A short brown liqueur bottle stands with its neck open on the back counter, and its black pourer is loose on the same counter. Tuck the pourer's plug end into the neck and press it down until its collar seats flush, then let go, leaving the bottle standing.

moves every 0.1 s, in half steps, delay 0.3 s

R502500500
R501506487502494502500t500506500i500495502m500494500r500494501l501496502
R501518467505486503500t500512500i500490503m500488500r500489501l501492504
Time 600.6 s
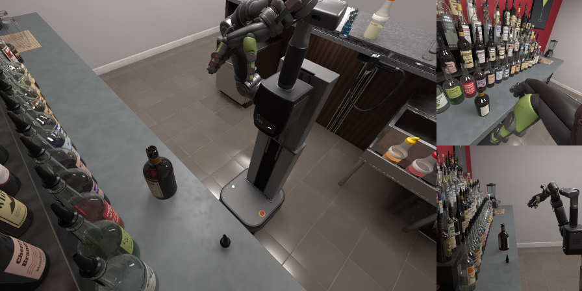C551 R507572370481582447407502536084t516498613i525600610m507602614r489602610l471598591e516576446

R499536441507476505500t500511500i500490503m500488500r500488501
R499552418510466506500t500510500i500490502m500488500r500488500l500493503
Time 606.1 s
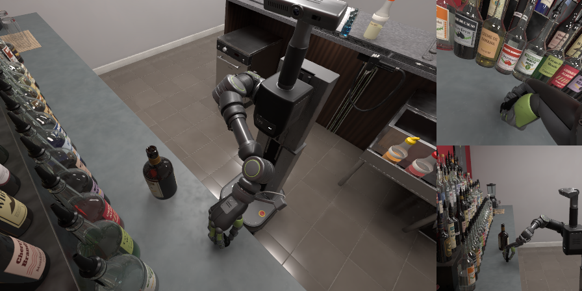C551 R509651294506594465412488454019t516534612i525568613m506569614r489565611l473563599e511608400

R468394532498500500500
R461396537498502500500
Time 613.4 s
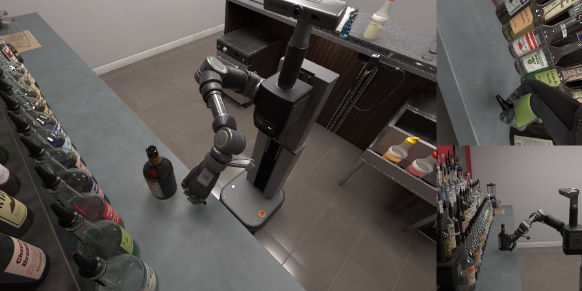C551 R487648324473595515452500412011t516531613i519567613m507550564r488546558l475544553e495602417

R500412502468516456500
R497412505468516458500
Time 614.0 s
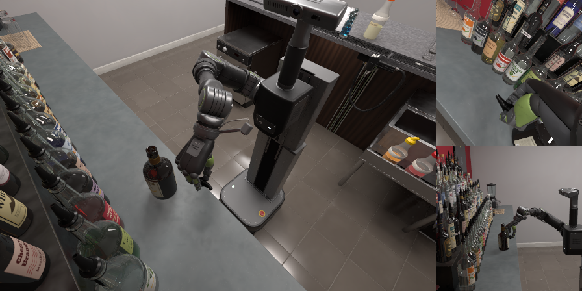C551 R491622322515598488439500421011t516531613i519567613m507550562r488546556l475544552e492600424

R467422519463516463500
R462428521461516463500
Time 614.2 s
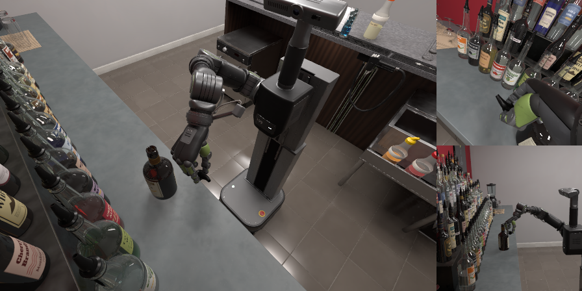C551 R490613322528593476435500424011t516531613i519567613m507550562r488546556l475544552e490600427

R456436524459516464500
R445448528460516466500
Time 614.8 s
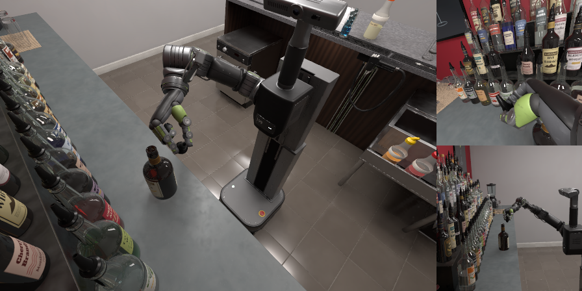C551 R478591328551559437423500437011t516531613i519567613m507550562r488546556l475544552e482605441

R448524526476510483500
R465528516486504493500t503511497m500501499r500501499l500501500
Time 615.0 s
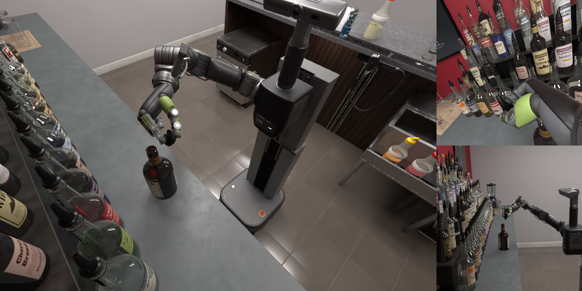C551 R471588331553543427419500441011t516531613i519567613m507550562r488546556l475544552e479609447

R477524509
R489516506500500500500
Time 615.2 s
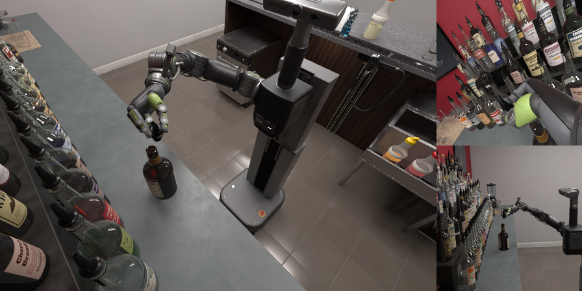C551 R463588334552528419416500446011t516531613i519567613m507550562r488546556l475544552e477614453

R497510503
R500504502
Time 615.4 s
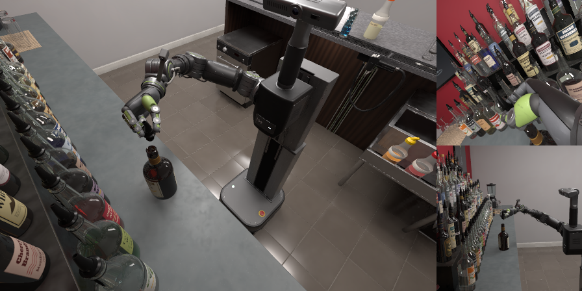C551 R459591336552521417415500447011t516531613i519567613m507550562r488547556l475544552e476617456

hold
hold
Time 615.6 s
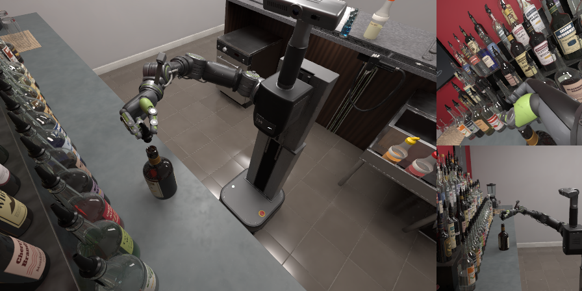C551 R457593337552521417415500447012t517531613i519567613m507551561r488547556l475545551e476619456

hold
hold
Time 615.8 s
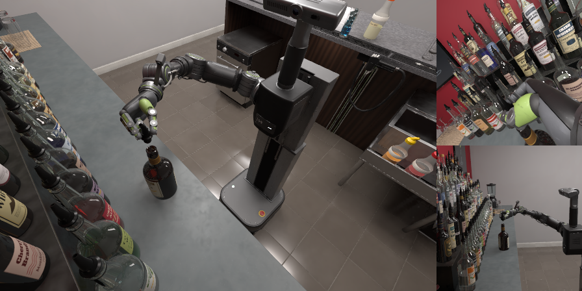C551 R457594337552521417415500447012t517531613i519567613m507551561r488547556l475545551e476619457

hold
R506498499
hold
R506498499
hold
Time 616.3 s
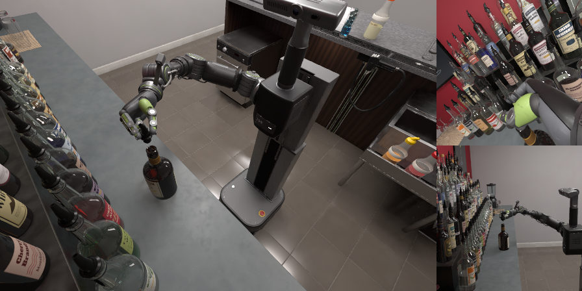C551 R457594337552521417415500447012t517531613i519567613m507551561r488547556l475545551e476619457

hold
R504516501
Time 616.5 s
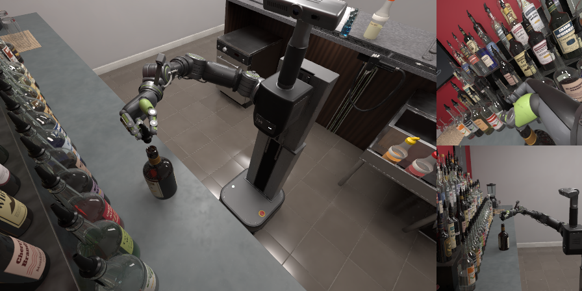C551 R457594337552521417415500447012t517531613i519567613m507551561r488547556l475545551e476619457

R504532501498500500500t501509498i500496499m500500501
R504536501t501508498r500500501
R504530501t501507499i500497500m500499502l500500501
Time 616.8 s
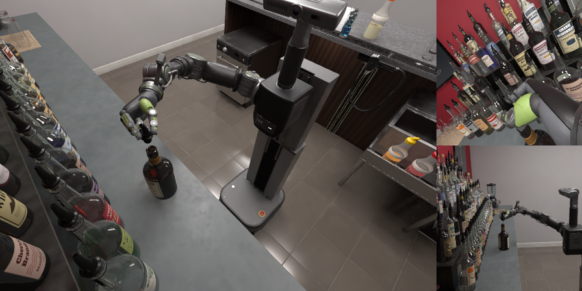C551 R457594337552521417415500447012t517531613i519567613m507551561r488547556l475545551e476619457

R504522499t501506499i500499500m500499503r500500502l500500502
R504516499t501505499r500500502
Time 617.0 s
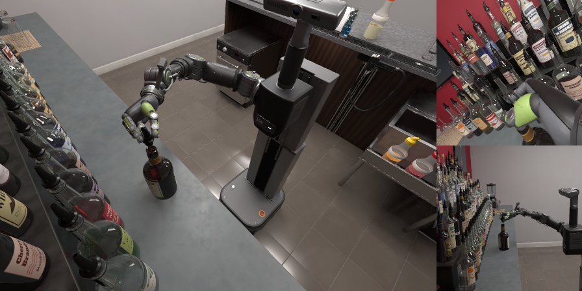C551 R457598337552521417415500447012t517531613i519567613m507551561r488547556l475545551e476620458

R504512499m500500503r500500502l500499502
R502512500t500504499r500499502
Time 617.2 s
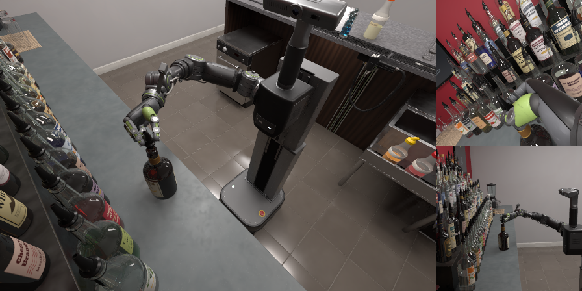C551 R457601338552520417415500447012t517531614i518567613m507550563r488547556l475545552e475621459

R502510500m500500502
R504506499
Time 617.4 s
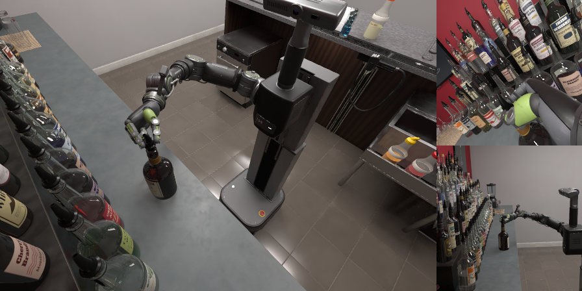C551 R457602337552521417415500447012t517531614i518569613m507550564r488547558l474545553e475622459

hold
hold
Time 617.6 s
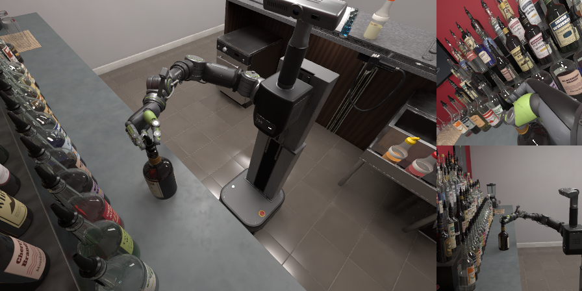C551 R457604337552521417415500447012t517531614i518569613m507550566r488547559l474544554e475623460

R502498502
hold
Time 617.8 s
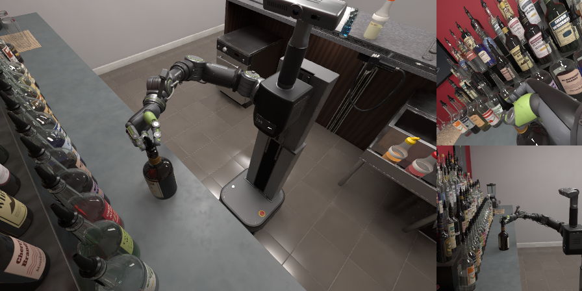C551 R457605337552521417415500447012t517531614i518569613m507550567r488546559l474544554e475623460

hold
R504498499
hold
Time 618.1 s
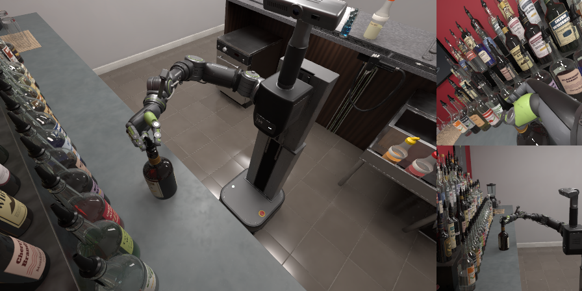C551 R457605337552521417415500447012t517531614i518569613m507550567r488546559l474544554e475623460

R504502499
R504506499
R504508499
hold
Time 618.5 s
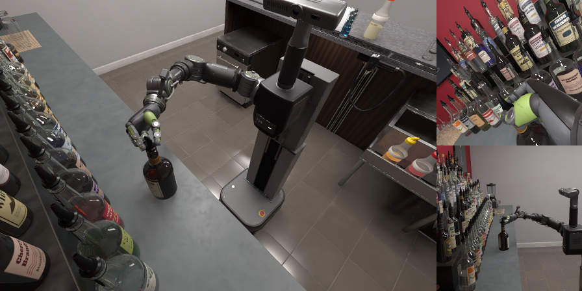C551 R457605338552521417415500447012t517531614i518569613m507550567r488546559l474544554e475623460

R502502500
hold
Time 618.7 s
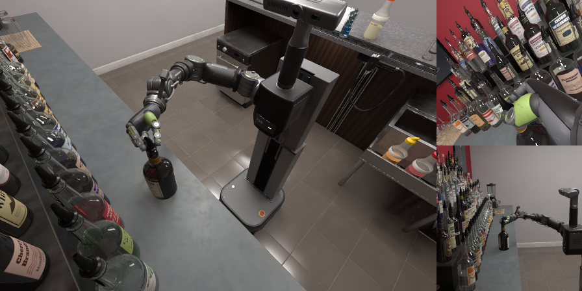C551 R457605337552521417415500447012t517531614i518569613m507550567r488546559l474544554e475623460

hold
hold
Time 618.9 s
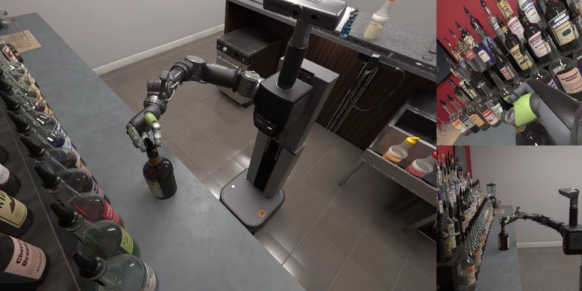C551 R457606337552521417415500447012t517531614i518569613m507550567r488546559l474544554e475623460

Rt500502500i500499500
Rt499500500i500501500
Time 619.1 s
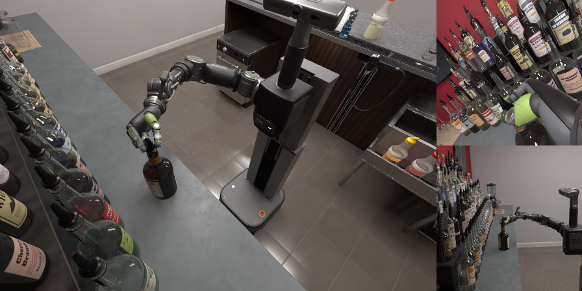C551 R457606337552521417415500447012t517531614i518569613m507550567r488546559l474544554e475623460

Rt500499500
Rt500498500i500502500
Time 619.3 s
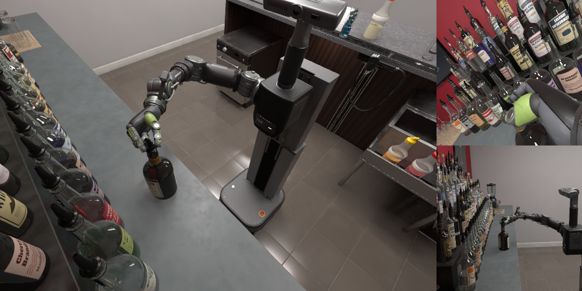C551 R457606337552521417415500447012t517531614i518569613m507550567r488546559l474544554e475623460

Rt500498500i499503500
Rt500497499i499504500
Rt500493499i499511500m500500502r500500502l500500501
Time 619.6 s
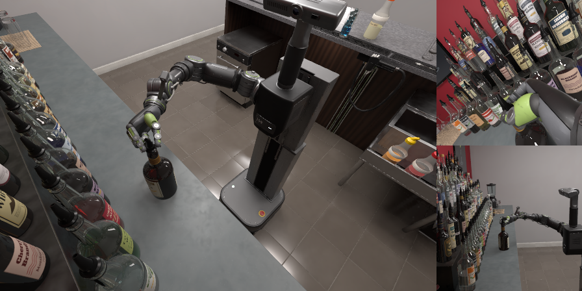C551 R457606338552521417415500447013t517530614i518569613m507550567r488546559l474544554e475623460

Rt499489500i498514500m500500503r500500503l500500502
Ri499511500l500500503
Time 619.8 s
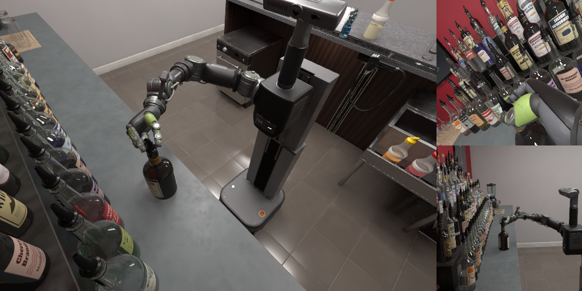C551 R457606337552521417415500447014t517529614i518569613m507550567r488546559l474544554e475624460

Rm500500502r500500502
Rt500498500
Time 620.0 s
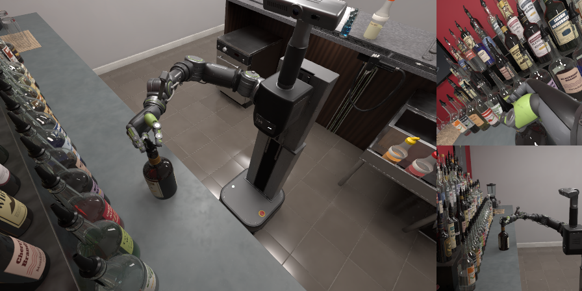C551 R457606337552521417415500447018t517527613i518571613m507550567r488546560l474544555e475624460

Rl500500501
hold
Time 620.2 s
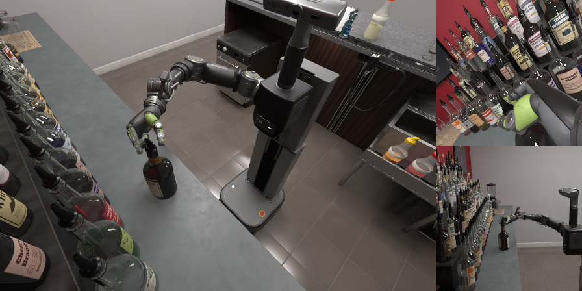C551 R457606337552521417415500447029t516520614i517580613m507550569r488546562l474544556e475624460

Rr500500501
hold
hold
